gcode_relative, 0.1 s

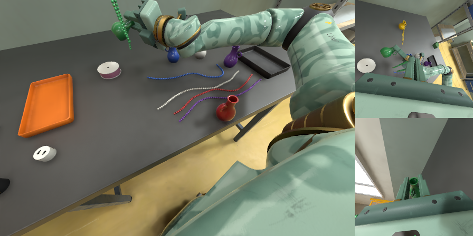R 712 -221 131, 97 25 -1, 10 -43 -90, 22. L 638 -151 281, 23 -78 -58, -70 -55 46, 4. Camera 269 -45 270, 43 -35 -83, -63 -78 0

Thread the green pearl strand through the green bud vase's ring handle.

T1 G91 G1 X-8.5 Y5.6 Z-0.8 A2.5 B-0.1 C1.0 S0.5
T2 G91 G1 X-0.1 Y0.0 Z19.6 A0.0 B0.0 C0.0 S0.0
